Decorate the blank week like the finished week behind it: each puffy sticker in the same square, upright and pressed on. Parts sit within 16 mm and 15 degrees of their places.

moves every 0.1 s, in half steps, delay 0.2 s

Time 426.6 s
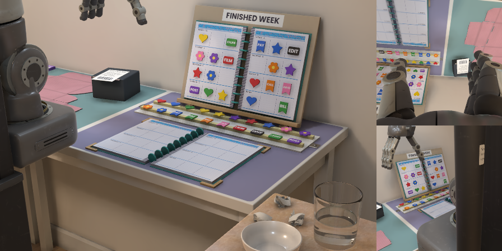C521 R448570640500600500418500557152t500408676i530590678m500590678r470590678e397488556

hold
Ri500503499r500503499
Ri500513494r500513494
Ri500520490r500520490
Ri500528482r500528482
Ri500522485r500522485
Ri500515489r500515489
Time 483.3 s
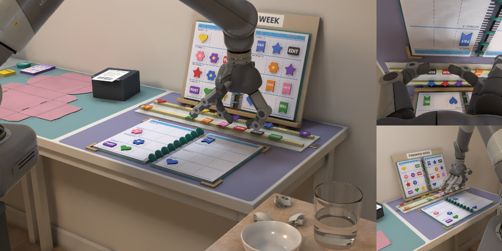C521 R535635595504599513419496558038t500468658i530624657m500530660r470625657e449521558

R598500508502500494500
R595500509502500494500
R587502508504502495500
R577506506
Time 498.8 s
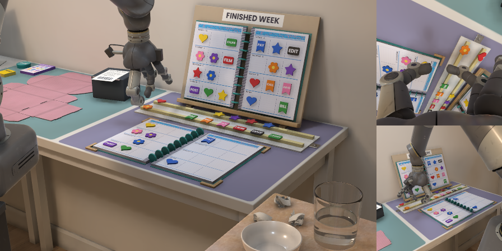C521 R465630637503600507544492589031t500471658i530624657m500526660r470625657e401507577

R506498524500574500500
R508500524499576502500
R507500526499576502500
R507500526500576500500e474538544
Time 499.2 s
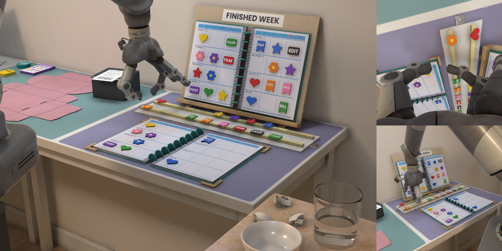C521 R467630642506600503586493550031t500471658i530624657m500526660r470625657e396512585

R507500526500576500500
R507500526500576500500
R508500524502576501500
R508500524502576501500
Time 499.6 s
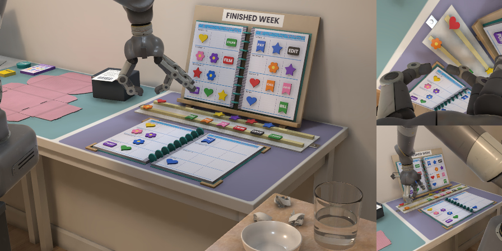C521 R468630648506600499600494493031t500471658i530624657m500526660r470625657e391521594

R508502524501574503500
R508502524501574503500
R508502524502574501500
R508500524502572501500
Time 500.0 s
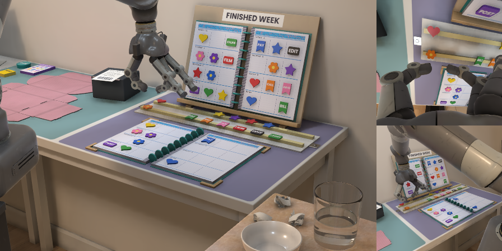C521 R470630654503600497579496439031t500471658i530624657m500526660r470625657e390530602

R508500524502570501500
R508502523500568500500e499544525
R506504522502566501500e499544523
R506508522502564501500
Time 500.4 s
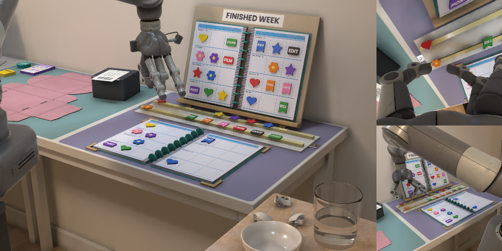C521 R471630659501600496535496406031t500471658i530624657m500526660r470625657e390539608

R508510518503562499500
R506510517503558499500
R503512519502554501500
R506512517502552501500
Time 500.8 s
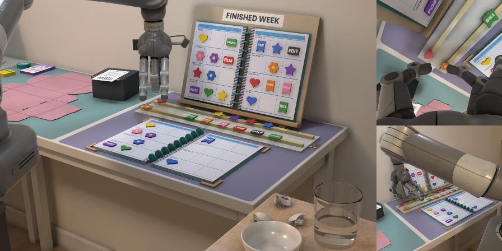C521 R472632664500600497487497401031t500471658i530624657m500526660r470625657e391548611

R506514517501550498500
R503514519501546498500
R505526515503534499500
R505536509502522501500
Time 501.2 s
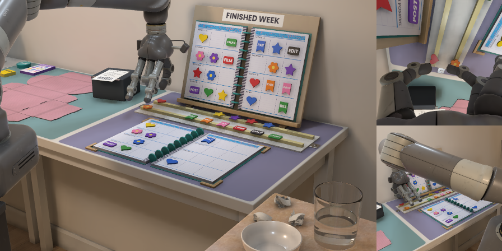C521 R473635668500600498451498413031t500471658i530624657m500526660r470625657e392555614

R502528505500512500500
R499514502
hold
hold
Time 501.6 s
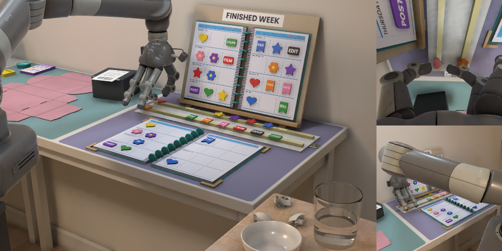C521 R474641669499600498441498419031t500471658i530624657m500526660r470625657e393559615

hold
R502510501t500506500m500496500
R502516501m500495500
R502512501t500506500m500495500
